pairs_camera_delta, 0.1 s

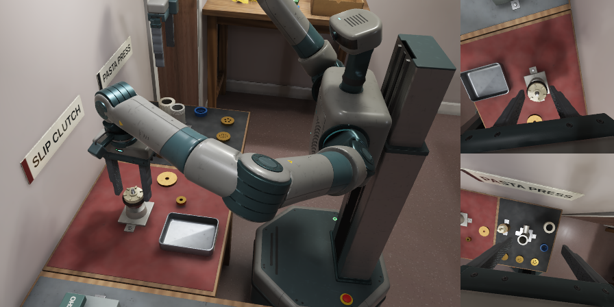R -195 -305 1169, -3 77 64, 10 -63 77, 128. L -239 96 957, -4 77 64, -97 -19 17, 65. Base. Camera 770, 4 -77 -64

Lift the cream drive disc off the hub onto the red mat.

R: position x=+0 y=+0 z=+0 rotation rx=+0.0 ry=+0.0 rz=+0.0 | L: position x=+0 y=+0 z=+0 rotation rx=-0.1 ry=+0.0 rz=+0.0 grip=-27 | base forward=+0 left=+0 turn_left=+0.0
